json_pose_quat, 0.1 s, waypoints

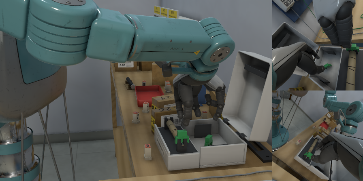R 499 -31 137, -1 1 -100, -36 93 1, 12, tips 15 27 124, 16 66 125, 7 43 74. L 555 70 108, 0 -1 -100, -95 32 -1, 18, tips 15 -24 124, 15 -70 125, 7 -44 72. Base. Camera 543 -722 422, -21 93 -30, 98 22 -2
{"right": {"position": [0.499, -0.031, 0.137], "rotation": [0.003, 0.182, -0.983, -0.005], "gripper": 0.012, "thumb": [0.015, 0.027, 0.124], "index": [0.016, 0.066, 0.125], "middle": [0.007, 0.043, 0.074]}, "left": {"position": [0.555, 0.070, 0.108], "rotation": [0.002, 0.582, -0.813, 0.005], "gripper": 0.018, "thumb": [0.015, -0.024, 0.124], "index": [0.015, -0.070, 0.125], "middle": [0.007, -0.044, 0.072]}, "base": [0.000, 0.000, 0.000]}

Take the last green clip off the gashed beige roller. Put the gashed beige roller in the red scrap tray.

{"right": {"position": [0.499, -0.031, 0.136], "rotation": [0.002, 0.178, -0.984, -0.003], "gripper": 0.013, "index": [0.015, 0.066, 0.125]}, "left": {"position": [0.497, 0.049, 0.126], "rotation": [0.000, 0.760, -0.650, 0.004], "thumb": [0.015, -0.023, 0.124], "middle": [0.007, -0.044, 0.074]}}
